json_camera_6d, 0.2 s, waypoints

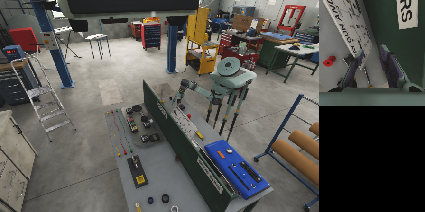R 172 -19 1697, -32 85 41, -94 -24 -25, 44. Base. Camera 1317, 0 -81 -59
{"arm": {"position": [0.172, -0.019, 1.697], "rotation": [0.114, 0.463, -0.879, -0.939, -0.238, -0.247], "gripper": 0.044}, "base": [0.000, 0.000, 0.000]}

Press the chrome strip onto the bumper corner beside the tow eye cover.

{"arm": {"position": [0.173, -0.018, 1.696], "rotation": [0.115, 0.465, -0.878, -0.938, -0.239, -0.250], "gripper": 0.044}, "base": [-0.012, -0.025, -0.097]}
